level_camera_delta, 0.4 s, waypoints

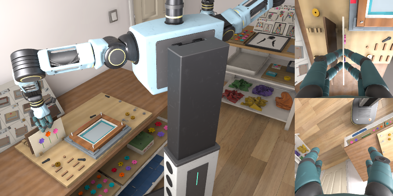R 294 479 1332, 0 100 0, -90 0 -43, 112, tips 19 -66 131, 19 66 131, -19 66 131, -19 -66 131. L -516 760 928, 0 100 0, 80 0 -60, 0, tips 19 5 131, 19 -7 131, -19 -7 131, -19 6 130. Base. Camera 904, -2 55 83, 100 4 0

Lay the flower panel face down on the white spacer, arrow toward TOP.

R500500500500500500500t500500500i500500500m500500500r500500500 L511467514500500500500t500479488i500531479m500530480r500473482 B500500500
